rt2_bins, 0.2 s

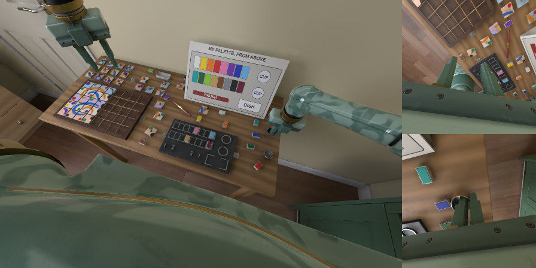R 491 -176 42, 1 0 -100, 1 -100 0, 6. L 392 410 297, -1 0 -100, 65 -76 0, 44. Base. Camera 117 20 583, 44 15 -88, 31 -95 0

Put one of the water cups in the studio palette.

0 119 149 139 127 127 144 255 128 128 128 128 128 128 154 128 128 128
